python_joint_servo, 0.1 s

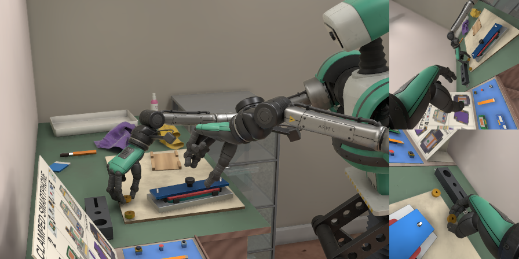R joints 75 6 -49 50 55 -63 -15, 690 1 28, 0 -1 -100, 72 69 -1, 19, tips 15 30 124, 24 64 125, 6 64 125, -10 40 59, -21 40 53. L joints 52 97 -32 129 100 -38 -31, 485 264 209, 49 5 -87, -49 84 -23, 60, tips 15 -9 125, 24 -84 125, 6 -84 125, -10 -40 66, -22 -39 59. Torso joints 203. Base. Camera 467 1238 599, 3 -96 -29, -100 -3 0
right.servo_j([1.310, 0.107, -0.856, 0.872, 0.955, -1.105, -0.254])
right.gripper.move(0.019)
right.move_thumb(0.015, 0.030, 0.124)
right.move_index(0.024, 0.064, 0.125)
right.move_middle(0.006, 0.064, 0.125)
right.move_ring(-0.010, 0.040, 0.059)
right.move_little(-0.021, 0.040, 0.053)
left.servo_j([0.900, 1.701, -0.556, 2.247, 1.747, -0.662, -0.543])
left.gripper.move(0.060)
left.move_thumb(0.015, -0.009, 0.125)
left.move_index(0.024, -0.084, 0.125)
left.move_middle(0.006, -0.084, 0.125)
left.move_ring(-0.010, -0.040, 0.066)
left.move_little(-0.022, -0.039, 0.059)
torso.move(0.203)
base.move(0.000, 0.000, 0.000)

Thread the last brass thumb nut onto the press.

right.servo_j([1.321, 0.159, -0.865, 0.971, 1.000, -1.165, -0.251])
right.gripper.move(0.004)
right.move_thumb(0.017, 0.043, 0.120)
right.move_index(0.023, 0.056, 0.123)
right.move_middle(0.006, 0.058, 0.123)
right.move_ring(-0.010, 0.041, 0.057)
right.move_little(-0.021, 0.041, 0.052)
left.servo_j([0.877, 1.569, -0.510, 2.240, 1.544, -0.767, -0.360])
left.gripper.move(0.045)
left.move_thumb(0.015, -0.015, 0.124)
left.move_index(0.024, -0.078, 0.125)
left.move_middle(0.006, -0.077, 0.125)
left.move_little(-0.021, -0.039, 0.059)
